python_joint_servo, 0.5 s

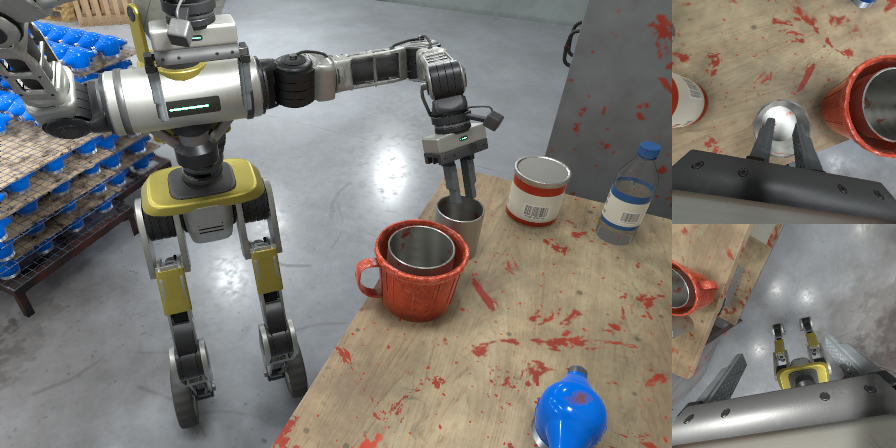R joints 143 7 -99 75 141 -102 70, 341 20 347, 0 0 -100, 0 -100 0, 110. L joints 85 95 -70 117 -97 84 35, 391 453 130, 39 10 -92, 24 -97 0, 26. Torso joints 393. Camera 1076 -15 676, -75 24 -61, 31 95 0
right.servo_j([2.490, 0.117, -1.721, 1.311, 2.464, -1.776, 1.219])
right.gripper.move(0.110)
left.servo_j([1.477, 1.660, -1.220, 2.034, -1.691, 1.459, 0.615])
left.gripper.move(0.026)
torso.move(0.393)

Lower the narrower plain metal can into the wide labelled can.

left.servo_j([1.405, 1.679, -1.283, 2.048, -1.744, 1.334, 0.633])
